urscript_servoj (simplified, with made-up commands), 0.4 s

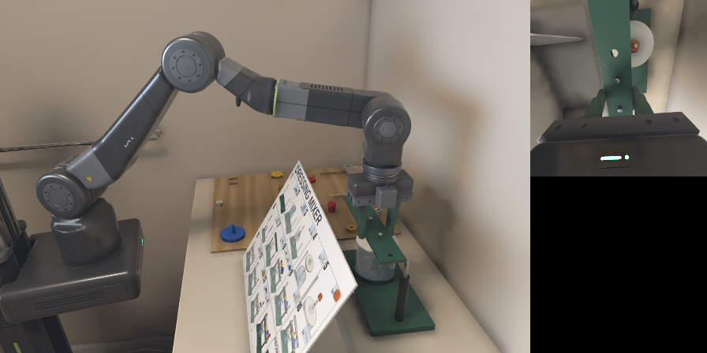R joints 22 57 41 0 82 -104, 672 -316 185, 0 0 -100, 99 -14 0, 47. Torso joints 531. Base. Camera 332 -893 632, 19 88 -44, 97 -23 -5
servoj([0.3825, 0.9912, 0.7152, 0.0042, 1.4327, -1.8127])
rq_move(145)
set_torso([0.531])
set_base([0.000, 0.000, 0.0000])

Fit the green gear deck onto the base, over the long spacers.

servoj([0.3786, 1.0066, 0.6853, 0.0055, 1.4476, -1.8089])
rq_move(168)
set_base([0.000, 0.000, 0.0001])
